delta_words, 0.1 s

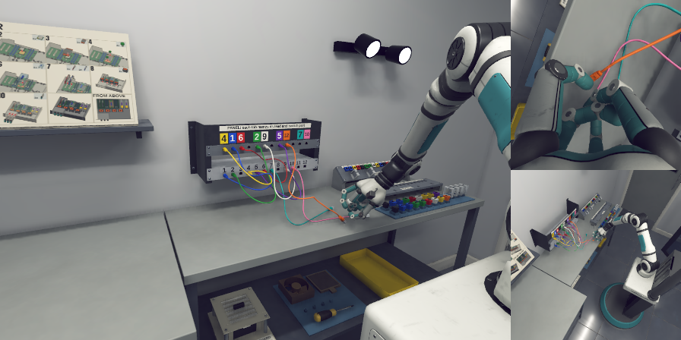R 334 397 873, -59 79 19, -1 -24 97, 23, tips 0 -19 133, -14 5 115, 11 16 133, -11 16 133, 21 8 90. Base. Camera 1308, 0 27 96, 100 -2 0

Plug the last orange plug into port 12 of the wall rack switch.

R left 6 down 9 away 2 tipaway 1 tipleft 2 close 1t500500501i495501492m500500500r500499500l499499504 B500500500
